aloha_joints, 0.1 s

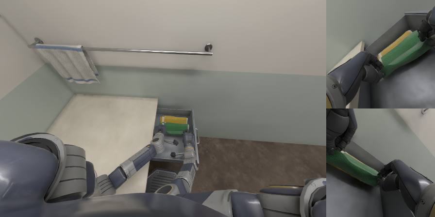R joints -94 38 145 67 97 -44 -150, 439 -101 748, 60 3 -80, 80 4 60, 4, tips 17 44 122, 21 63 126, 4 63 127, -13 56 123, -27 55 109. L joints -57 -6 19 78 -46 -42 69, 433 61 748, 21 1 -98, -98 -5 -21, 5, tips 18 -41 123, 21 -61 126, 4 -60 126, -13 -52 122, -27 -54 110. Torso joints 674. Base. Head 9 54. Camera 104 12 1526, 58 9 -81, 15 -99 0
[-0.999, -0.103, 0.325, 1.364, -0.798, -0.738, 1.203, 0.05, 0.018, -0.041, 0.123, 0.021, -0.061, 0.126, 0.004, -0.060, 0.126, -0.013, -0.052, 0.122, -0.027, -0.054, 0.110, -1.636, 0.655, 2.539, 1.162, 1.687, -0.775, -2.612, 0.04, 0.017, 0.044, 0.122, 0.021, 0.063, 0.126, 0.004, 0.063, 0.127, -0.013, 0.056, 0.123, -0.027, 0.055, 0.109, 0.674, 0.000, 0.000, 0.000, 0.149, 0.949]

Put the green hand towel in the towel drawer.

[-0.990, -0.086, 0.331, 1.334, -0.738, -0.748, 1.154, 0.00, 0.019, -0.066, 0.111, 0.020, -0.042, 0.118, 0.005, -0.050, 0.122, -0.013, -0.052, 0.122, -0.027, -0.054, 0.110, -1.641, 0.654, 2.535, 1.167, 1.642, -0.715, -2.574, 0.00, 0.019, 0.064, 0.111, 0.020, 0.043, 0.119, 0.005, 0.052, 0.121, -0.013, 0.053, 0.122, -0.027, 0.055, 0.109, 0.674, 0.000, 0.000, 0.000, 0.149, 0.949]
